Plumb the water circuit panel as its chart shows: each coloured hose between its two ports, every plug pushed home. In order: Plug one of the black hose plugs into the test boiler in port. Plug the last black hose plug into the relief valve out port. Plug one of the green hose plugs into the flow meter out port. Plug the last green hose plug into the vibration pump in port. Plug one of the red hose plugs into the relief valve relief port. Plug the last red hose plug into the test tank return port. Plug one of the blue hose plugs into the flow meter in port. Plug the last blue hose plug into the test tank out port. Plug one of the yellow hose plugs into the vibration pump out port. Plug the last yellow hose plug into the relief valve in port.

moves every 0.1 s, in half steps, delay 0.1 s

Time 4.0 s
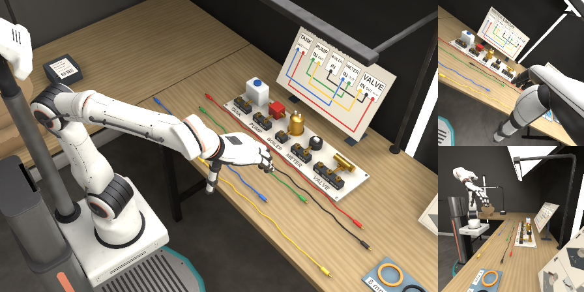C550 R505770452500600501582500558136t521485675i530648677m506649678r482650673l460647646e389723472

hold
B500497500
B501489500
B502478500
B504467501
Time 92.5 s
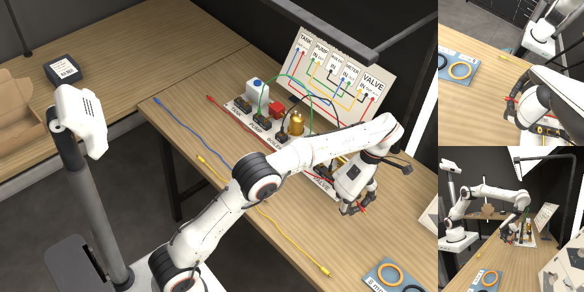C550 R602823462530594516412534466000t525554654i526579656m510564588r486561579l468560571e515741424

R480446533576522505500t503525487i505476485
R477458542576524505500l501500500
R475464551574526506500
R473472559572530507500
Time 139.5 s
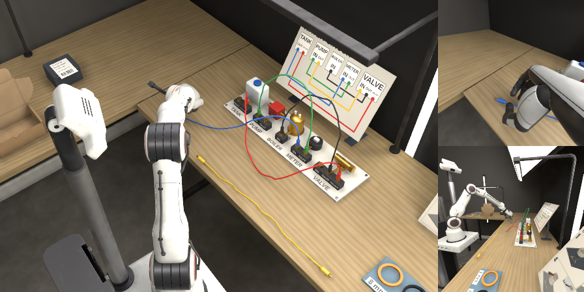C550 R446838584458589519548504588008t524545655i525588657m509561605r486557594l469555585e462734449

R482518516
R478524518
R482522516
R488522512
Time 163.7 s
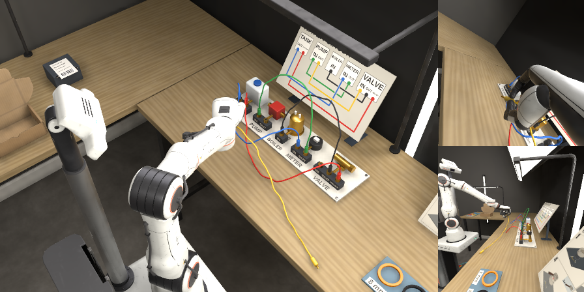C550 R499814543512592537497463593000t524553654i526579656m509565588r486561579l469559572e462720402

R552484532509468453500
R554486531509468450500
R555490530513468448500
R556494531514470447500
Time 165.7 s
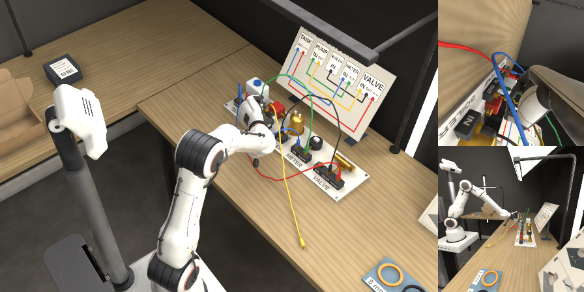C550 R537826569560539570424498565000t524553655i526579657m509565587r485562577l468560571e484730436

hold
R498502497499500498500
R497508495497500495500
R497508495
R500506496
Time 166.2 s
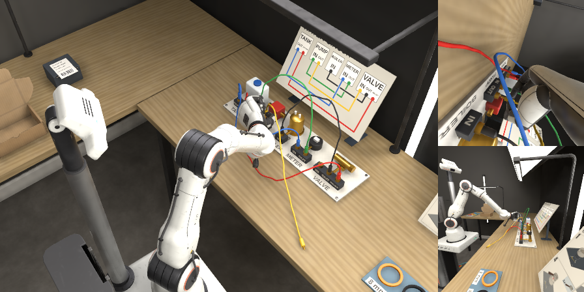C550 R536828569561538570424501565000t524553655i526579657m509564588r486562578l468560571e484730437

R500506496
R499508498
R499510498t503514493i503487492m500500501r500500501l501500501
R500512496t503514493
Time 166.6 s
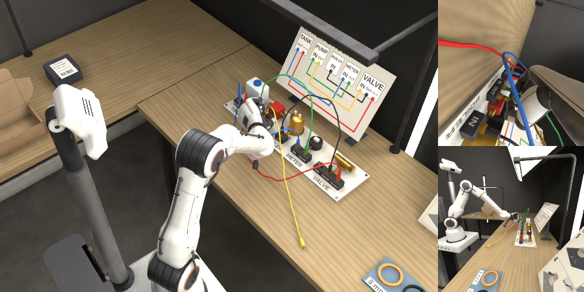C550 R536829569561538570424501565000t524553655i526579657m509564588r486562578l468560571e484731437

R500510496t503517492i503484491
Rt504519490i503482489
Rt504522489i504480488
Rt505524487i505477486
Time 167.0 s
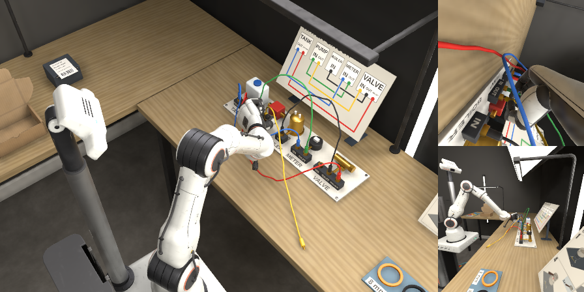C550 R536830569561538570424501565000t523553654i526579657m509564589r486562579l469560572e484731438

Rt505525486i505477485
R501502497t504518490i504483489m500498504r500499502l501499502
R499500498t502506497i501495496m500499505r500498504l501497507
R499498498t502497500i500504499m500499513r500496512l502496509
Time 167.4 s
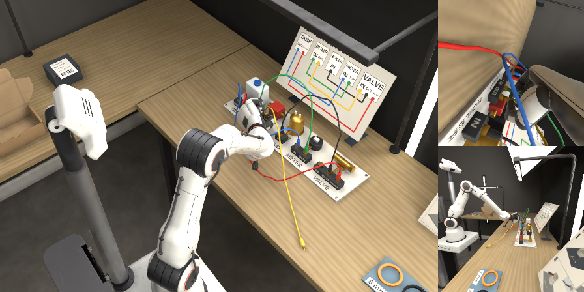C550 R536830569561538570424501565000t523554654i526579657m509564590r486561580l469559573e484731438

Rt502496500i500505500m500499508l501498509
Rt501496500i499505500m500500504
R501494497i499502500m500500503r500500503l500500503
R501484497r500500502
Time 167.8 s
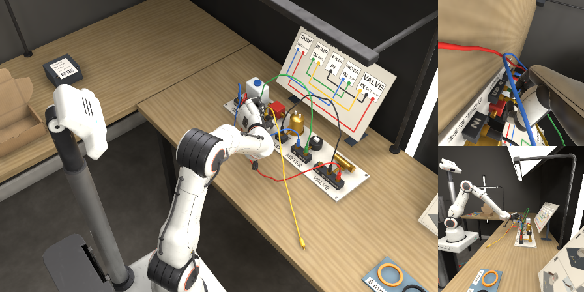C550 R536830569561538570424501565002t524550654i525584656m509562600r486557592l470556584e484731438

R502476499501500502500t500504500i500498500m500500505
R502474499t500506500i500495500
R502476499t500500501
R501486497t500497500i501495500
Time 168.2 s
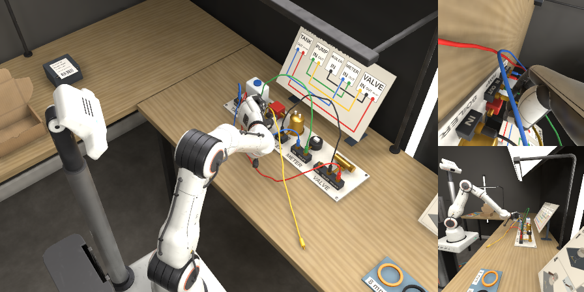C550 R537826569560539570424500565000t524552654i525583657m509562605r486557594l470556585e483730436

Ri501495500
Ri501495500
Ri500495500
Ri500495499
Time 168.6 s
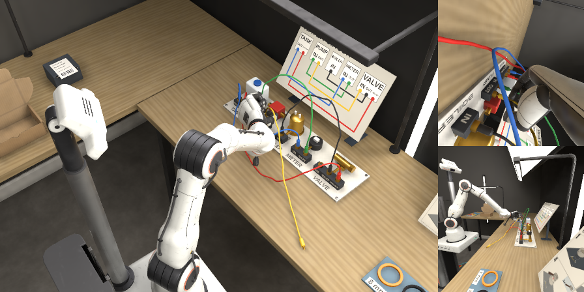C550 R537825569560539570424500565000t524550654i527577657m509562605r486557594l470556585e483730435

Ri500495499
Rt500503500i500498499
Rt501508498i501494497m500500497r500500497l501500497
R499498498t501510496i501492495m500499495r500500496l501501496
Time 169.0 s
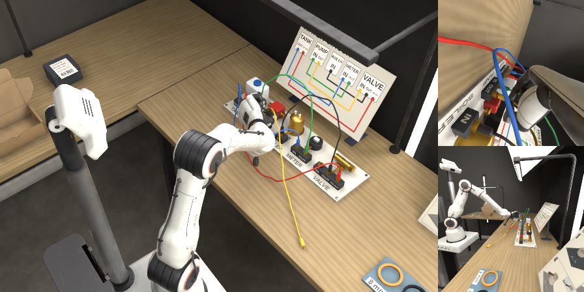C550 R537825569560539570424500565000t524550655i527574657m509562605r486557593l470556585e483730435

R496500500t501506498i501495497r500500496
R494504501i501496498m500500495r500500496l501501496
R495508499m500500495r500500496
R496514498m500500496r500501496l500501497
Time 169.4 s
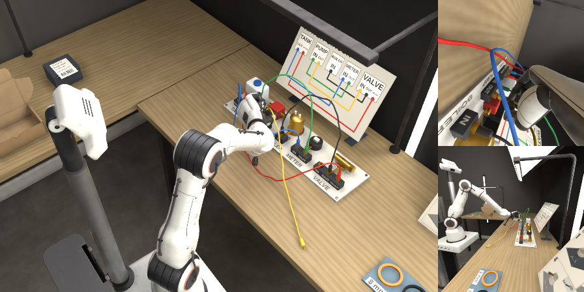C550 R536825570560538570424500565000t524552654i527573657m510561600r486557589l470557580e483730436

R498520497t501506498i501495497m500500496r500501496l500501497
R500522496i501494497m500501497l500501497
R501524495t503507497i501493496m500501497r499502498
R501524495
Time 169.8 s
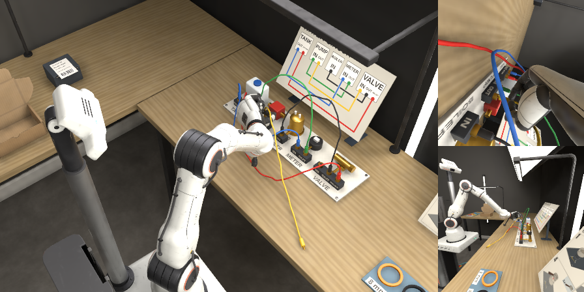C550 R535826570560538570424500565000t521552654i527574657m510562594r486558583l470558575e483730437

Rt504508497i501492496
Rt505509497i502491495
Rr500501499
hold
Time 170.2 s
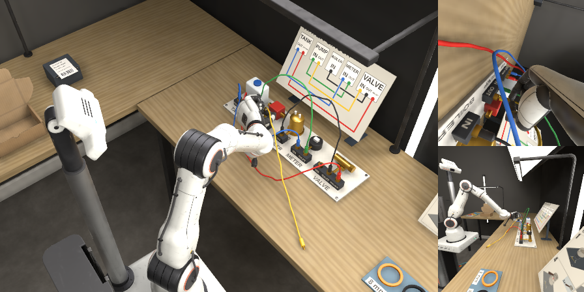C550 R535827570560538570424500565000t520552654i527574657m510563592r486559583l469558575e483730437

Rt506510496i502489494m500501499r500501498l500500499
hold
Rt506512495i502488493m500501498r500501498l500501498
hold
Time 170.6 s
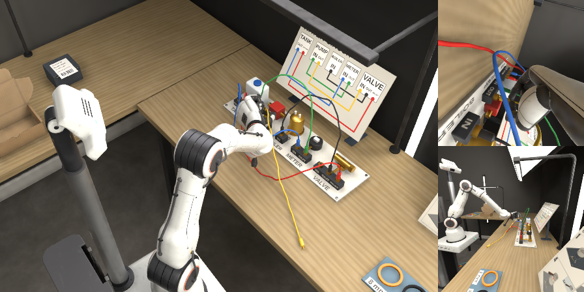C550 R535827570560538570424500565000t520552654i527573657m510564592r486560581l469558574e483730437

hold
hold
R503514493
R506508494
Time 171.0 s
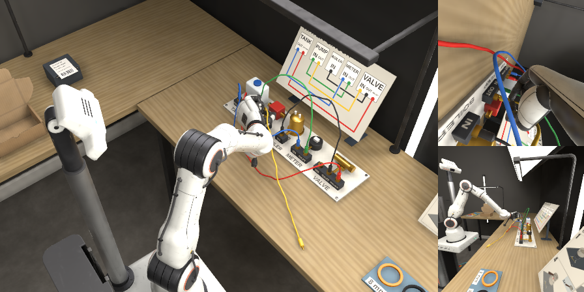C550 R535827570560538570424500565000t520553654i527573657m510564590r486561580l469559573e483730437

R508508493m500500499r499501499
R506512494
R504516495
R504522495
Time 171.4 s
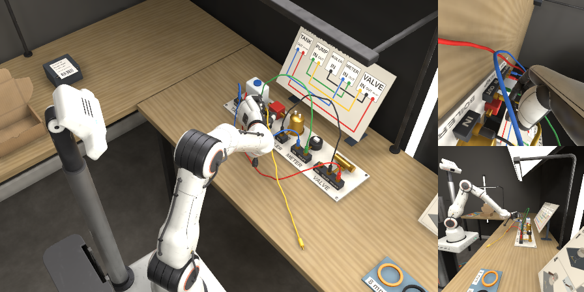C550 R536826570560538570424500565000t520553654i527573656m510564589r485561580l469559573e484730437

R503524493
R501524495
R501524495
hold
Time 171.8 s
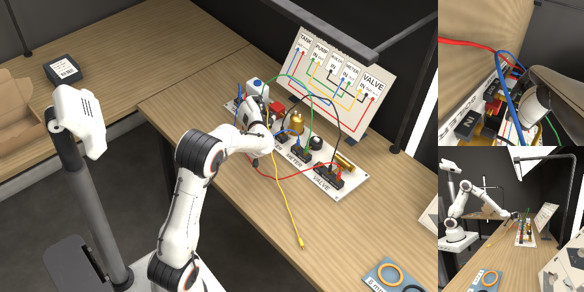C550 R536828570560538570424500565000t520553654i527573656m510564589r485561580l469559573e484731437

hold
R500508496t505510496i502489494
R499500498t505506497i501495496m499500503r500499502l501499502
R501498497t504498499i499506499m499497506r500498504l502496505
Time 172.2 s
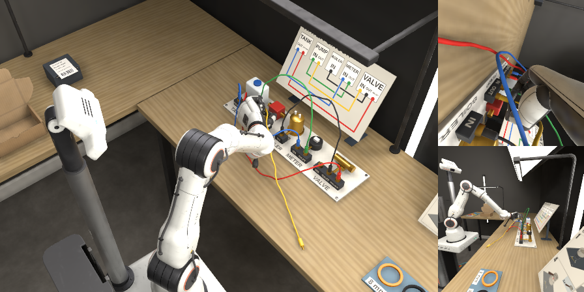C550 R536828570560538570424500565000t520553654i527573656m510564589r485561580l469559573e484731437

Rt504492501i498514500m499498512r501497512l501497510
Rt504491502i498515501m500499507r500497510
R499498498t501494501m500500504l500500505
Rt500498500i500503500m500500503r500500503l501500503
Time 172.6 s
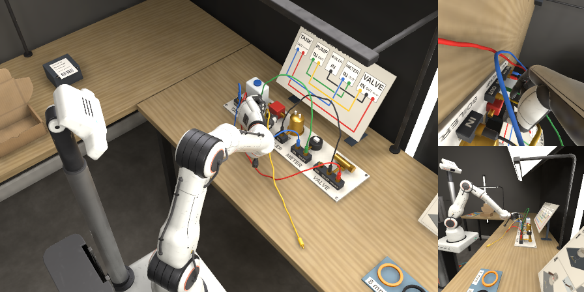C550 R536828570560539570424500565006t525547655i525586656m509561600r486558591l469556582e484731437

Ri500499500r500500502
R497496495i500499500m500500503
R490494487m500501503
R481488476498500501500
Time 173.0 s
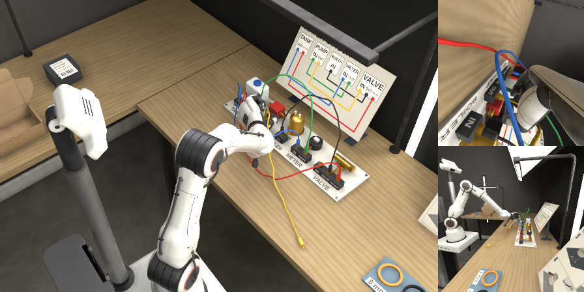C550 R536828569560539570424500565009t524544655i525589657m509561603r486557594l470556585e483730436

R466470460500498500500
R457450444502496499500m500500501
R463428436506492499500
R482420429512486500500
